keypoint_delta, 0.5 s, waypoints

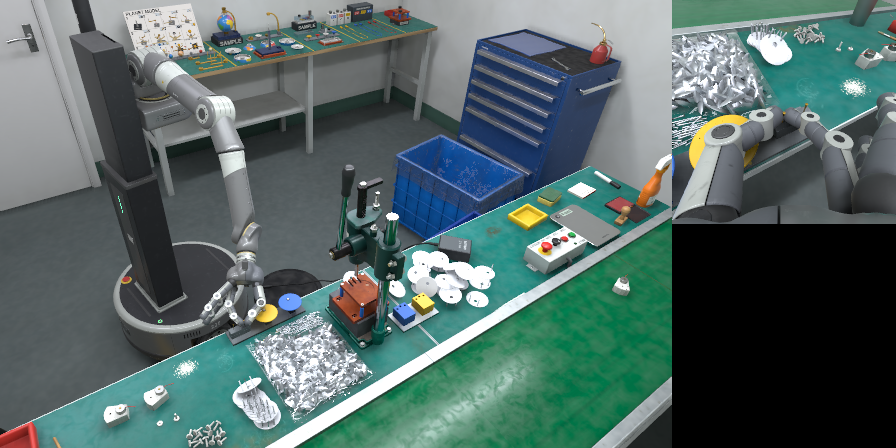R -240 1144 991, 6 44 -90, -100 -3 -8, 0, tips 0 -13 176, 30 113 166, 0 10 178, -30 113 166. Base. Camera 1937, 2 62 79, 100 -3 0

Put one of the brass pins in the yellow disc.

R500484500t500503499i500497502m500494498r500497502 B500500500
